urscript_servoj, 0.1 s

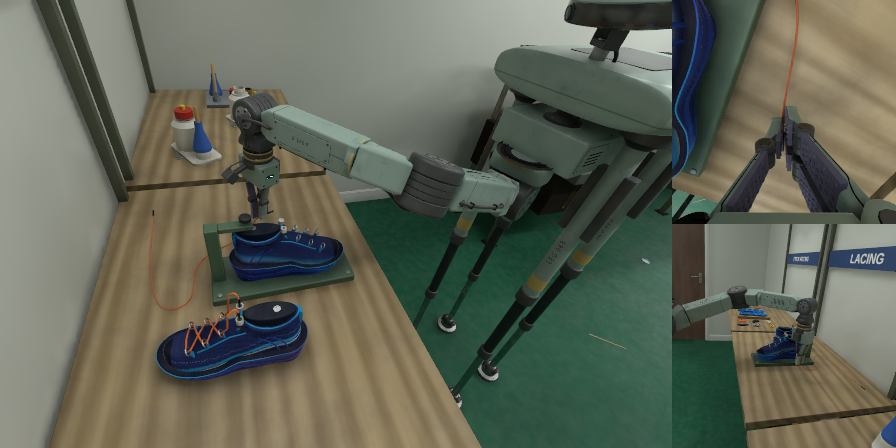R joints -12 110 93 74 70 92 -77, 767 -262 75, 1 0 -100, 27 -96 0, 2. Torso joints 603. Base. Camera 954 359 577, -43 -64 -64, -87 48 10
servoj([-0.2151, 1.9210, 1.6268, 1.2904, 1.2261, 1.6119, -1.3440])
rq_move(251)
set_torso([0.603])
set_base([0.000, 0.000, 0.0000])

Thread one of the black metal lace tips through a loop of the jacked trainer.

servoj([-0.2981, 1.9147, 1.5638, 1.4190, 1.2329, 1.6304, -1.0000])
rq_move(254)
set_base([0.000, 0.000, 0.0002])
